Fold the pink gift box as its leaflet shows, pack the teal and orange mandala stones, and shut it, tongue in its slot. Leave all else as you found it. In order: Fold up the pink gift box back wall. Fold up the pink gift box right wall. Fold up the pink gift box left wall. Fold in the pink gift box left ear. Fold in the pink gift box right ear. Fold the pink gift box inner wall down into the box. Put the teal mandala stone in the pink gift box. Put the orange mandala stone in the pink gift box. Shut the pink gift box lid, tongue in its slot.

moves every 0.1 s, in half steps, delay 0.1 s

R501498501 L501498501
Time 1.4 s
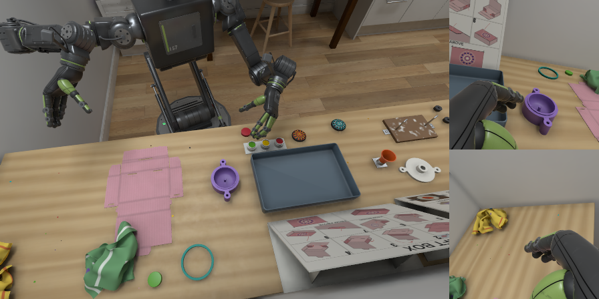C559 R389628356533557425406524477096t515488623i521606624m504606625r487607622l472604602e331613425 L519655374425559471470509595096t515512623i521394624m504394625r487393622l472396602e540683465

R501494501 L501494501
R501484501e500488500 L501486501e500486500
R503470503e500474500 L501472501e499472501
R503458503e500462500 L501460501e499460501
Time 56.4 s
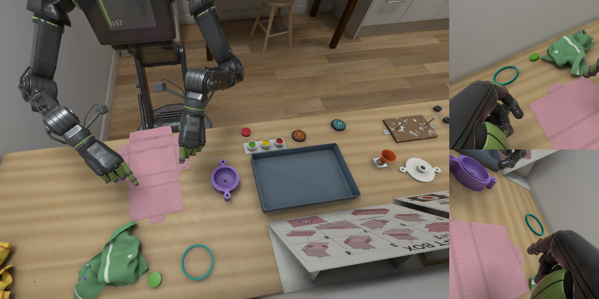C559 R420664329511598481585481452072t515487623i515605624m506544574r490540566l479539560e340642396 L464653342467594488488508599025t515481611i516425615m506456572r490460564l479461558e505652430

R500512566503464511500 Lt500509501i499491498m500500503r500500502l500500502
R498514565501464510500 Lr500500502l500500502
R501516562501466510500
R501522554500468511500 Lr500500502l500500501
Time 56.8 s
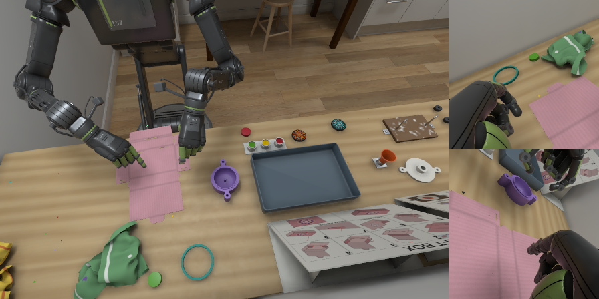C559 R420668343508598484596488476072t515487623i515605624m506544574r490540566l479538560e336641398 L464653342467594488488508599033t515486611i515419613m506457574r490460564l479461558e505652430

R504528545500472511500
R505532534500478508500
R505532523500482506500
R505534514498486504500
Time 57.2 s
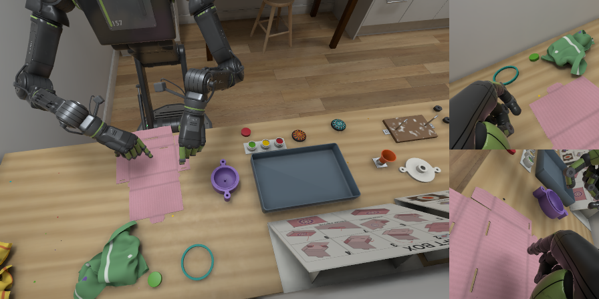C559 R421674351504599484600495495072t515487623i515605624m506544574r490540566l479538560e335642399 L464653342467594488488508599035t515488612i515418613m506456574r490460566l479461559e505652430

R507532510497488506500
R507532510497488506500
R507530510498490504500
R501524507
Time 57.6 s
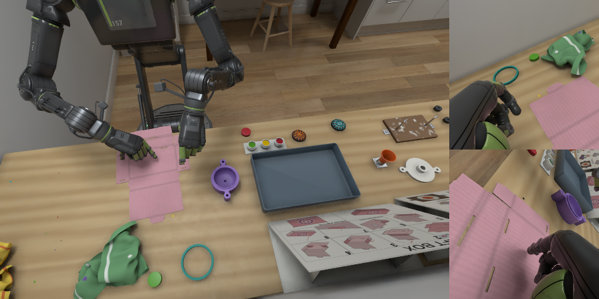C559 R422681353502598483600499504072t515487623i515605624m506544574r490540566l479539560e336644400 L464653342467594488488508599035t515488612i515418613m506456574r490460566l479461559e505652430

R500518503
R499512501
R499514501
Rt501502501
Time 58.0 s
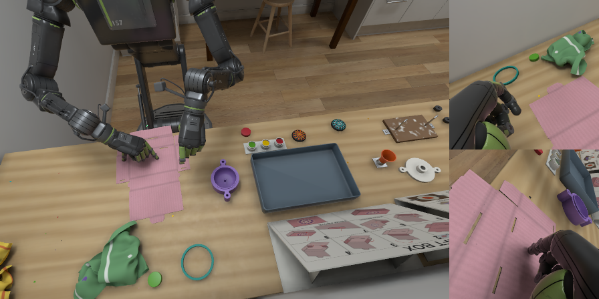C559 R422684354502598482600499506073t515486622i515605624m506544574r490540566l479539560e337645401 L464653342467594488488508599035t515488612i515418613m506456574r490460566l479461559e505652430

hold
hold
Rt501503501
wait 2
Rt501504502 L499498499
hold
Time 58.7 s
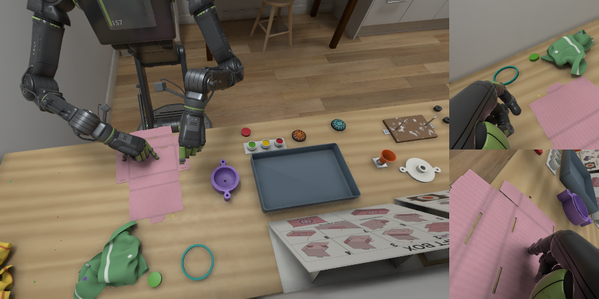C559 R423684354502598482600499506073t515486622i515605624m506544574r490540566l479539560e337645401 L464653342467594488488508599035t515488612i515418613m506456574r490460566l479461559e505652430

hold
Rt502505502
R497514503
R494514508500504500500i501501500
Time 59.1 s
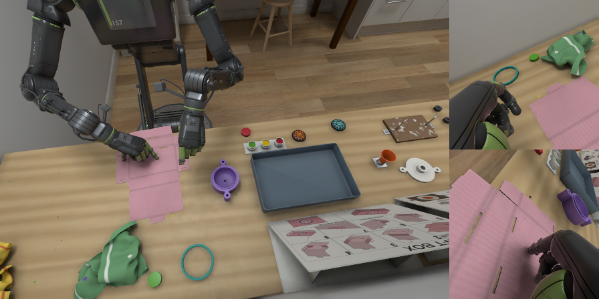C559 R423684354501598482600500506073t515486623i515606624m506544574r490540566l479539560e337645401 L464653342467594488488508599035t515488612i515418613m506456574r490460566l479461559e504652430

R490514515501508501500t502505502
R487514518501510501500t503505502
R487512521503510500500t506504502
R490512518503508500500t509502501i502498501
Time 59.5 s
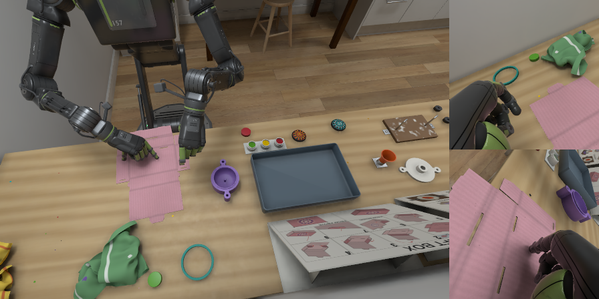C559 R421685356500598481600500500071t509490623i514608623m506544574r490540566l479539560e335645402 L464653342467594488488508599035t515488612i515418613m506456574r490460566l479461559e504652430

Rt510501501i501497501
Rt512501501i502496502
Rt512501501
Rt513500501i502495502
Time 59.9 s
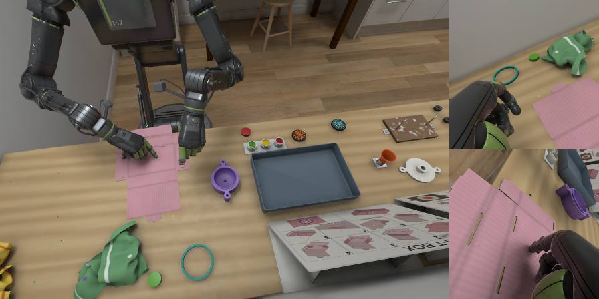C559 R421685357500598481600500498071t511490623i515608623m506544574r490540566l479539560e334646403 L464653342467594488488508599035t515488612i515418613m506456574r490460566l479461559e505652430

Ri501495502
Rt513501500 L499500499
Rt512501500i501495502 L491510481503498497500
Rt512501500 L481524463507498493500
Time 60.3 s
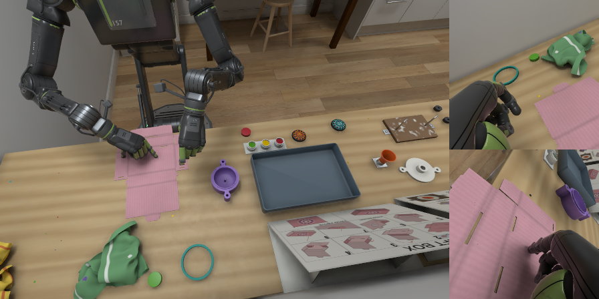C559 R421684357500598481600500499072t514488623i515606623m506544574r490540566l479539560e334646403 L464654341467594489488508599035t515488612i515418613m506456574r490460566l479461559e504652430

R494514505t512502500 L476532451510498490500
L476532448509498489500
Rt510503501 L476530448509496489500
Rt509503501 L477530450510496490500
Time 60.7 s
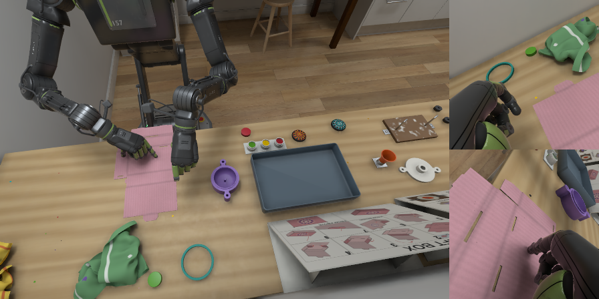C559 R421684357500598482600500499073t518487622i516606624m506544574r490540566l479539560e334646403 L460660332473596494487502599035t515488612i515418613m506456574r490460566l479461559e498649422

Rt508503501i500496501 L477532450510498490500e476464454
L477532450507498490500e479458454
Rt507503501 L479530448507496490500
Rt506503501 L476532448507496490500
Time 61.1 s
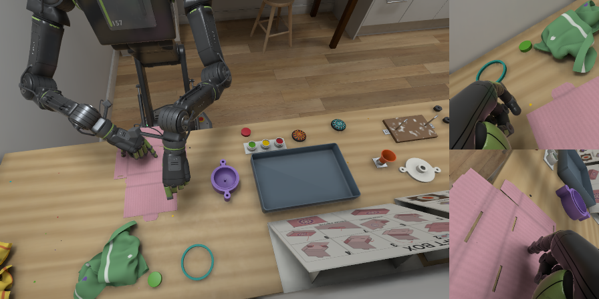C559 R421684357500598482600500499073t517487623i516606623m506544574r490540566l479539560e334646403 L455668320481598502485495599035t515488612i515418613m506456574r490460566l479461559e492641412

Rt505503501i500495502 L477532453507498490500
Rt504504501 L481534460507498493500
Rt504504501 L487534474503498494500
L493534487500498497500
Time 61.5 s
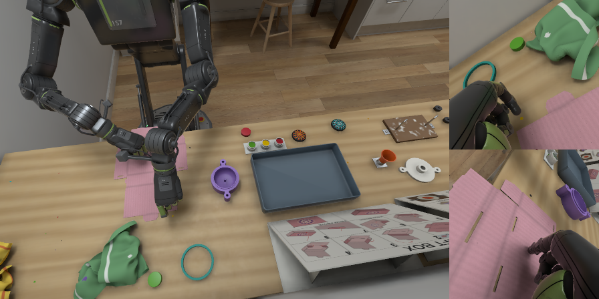C559 R421684357500598482600500498073t516487623i515606624m506544574r490540566l479539560e334646403 L451674311486599508483490598035t515488612i515418613m506456574r490460566l479461559e480632403

L497534494
Rt504504501 L496534498
Rt503504501 L497526500
Rt503505502 L499518501
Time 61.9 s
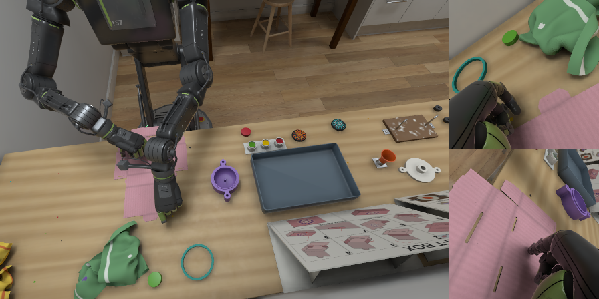C559 R421684357500598482600500498073t516487622i515606624m506544574r490540566l479539560e334646403 L450683309488599508482489598035t515488612i515418613m506456574r490460566l479461559e476631402

L501512501
L501512501
Rt503505501 Le503494497
hold
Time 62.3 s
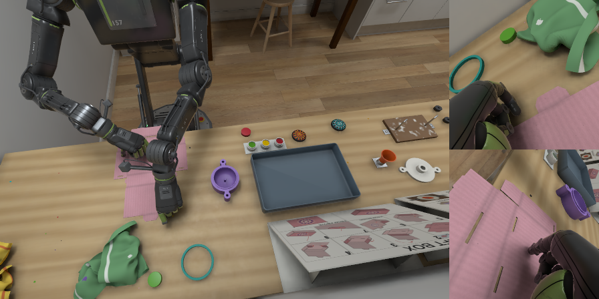C559 R421684357500598482600500498072t515487623i515606624m506544574r490540566l479539560e334646403 L450685308488599507482491598035t515488612i515419612m506456574r490460566l479461559e475632402

hold
hold
Li500498502
Rt503505501
Ri502495502 Li500497502
hold
hold
Rt503504500 Li500496502
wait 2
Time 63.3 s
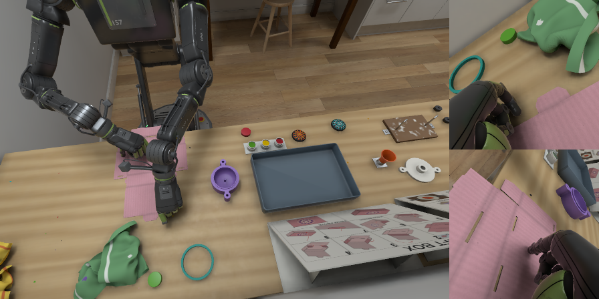C559 R420684357499598482600500498072t516488622i515606624m506544574r490540566l479539560e334646403 L450685308488599507482491598035t515488612i515420612m506456574r490460566l479461559e476631402

Li500495502
Rt504504501 Li499495502
Rt503504501
Ri501494502 Li499495502
hold
Li500494502
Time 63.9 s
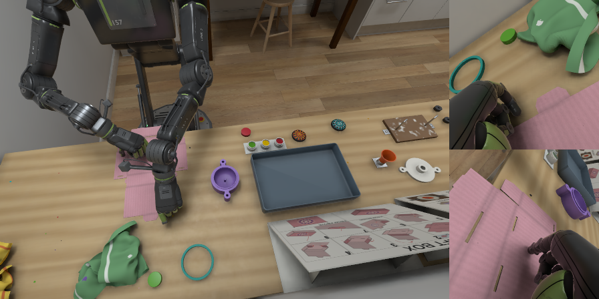C559 R420684357499598482600500498073t516487622i515606624m506544574r490540566l479539560e334646403 L450685308488599507482491598035t515488612i515419613m506456574r490460566l479461559e476631402

L501510504
hold
hold
Li499493501
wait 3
R497516503 L500508506
Ri501493502 L500506508i500493502
R497518503 L500504511
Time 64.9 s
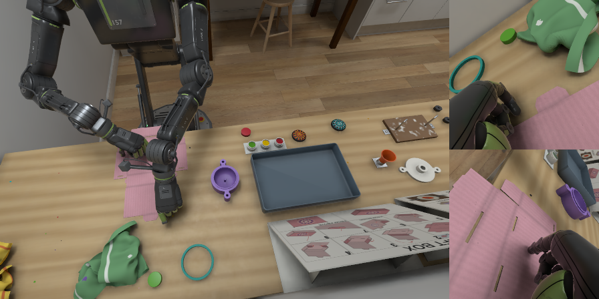C559 R420684357499598482600500498073t516487622i515606624m506544574r490540566l479539560e334646403 L450685309488599507482491598035t515488612i515418612m506456574r490460566l479461559e476631402

L500504511
L500504511
L500506511i500499501
L498506513i500501500
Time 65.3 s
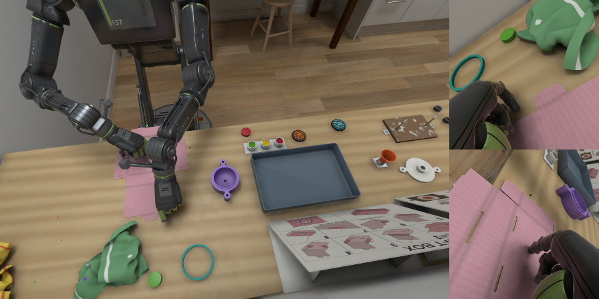C559 R421684357499598482600500498073t516487622i515606623m506544574r490540566l479538560e334646403 L450684310488599507482491598038t515488612i515413614m506456574r490460566l479461559e477633403

L498506516i500504500
Ri501492502 L500506514i500505500
Ri501491503 L501504513i500506500
Ri501489503 L501500510i500505500
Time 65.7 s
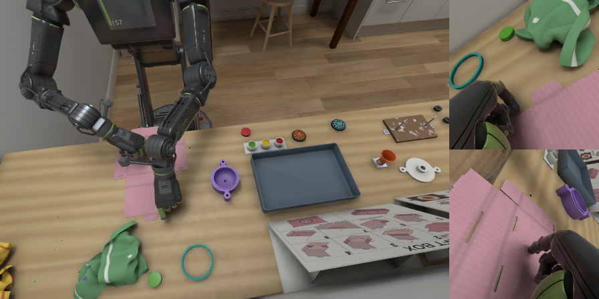C559 R421684357499598482600500498073t516487622i515606623m506544574r490540566l479539560e334646403 L449684312488599507482491598037t515488612i515414613m506456574r490460566l479461559e479635405

Rt503505501i501488503 L501492507i501504500
Ri501487503 L500484506506500500500i501505500
Ri501487503 L500476506510502502500i501506499
Ri501486504 L500470506514502503500i500507499
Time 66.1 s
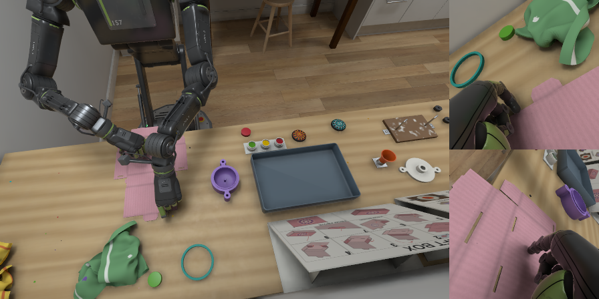C559 R421684357500598482600500498073t516486622i515605623m506544574r490540566l479539560e334646403 L449683313488599508482490598037t515488612i515415614m506456574r490460566l479461559e479635405

L498464507518502505500i500508499
L498462510521502505500i500509499
Ri501487503 L498462513523502503500i501510499
L495464515521502505500
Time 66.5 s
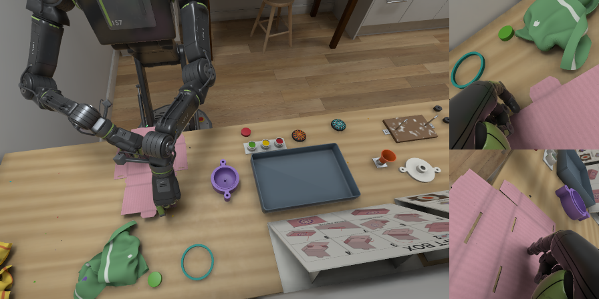C559 R421684357500598482600499498073t516486622i516604624m506544574r490540566l479539560e334646403 L449676314486597520484478596037t515488612i514414613m506456574r490460566l479461559e478628401

L495468515518502505500i502511498
L497478508i502512498
L499490499i502513498
L499500490497500503500e500486494
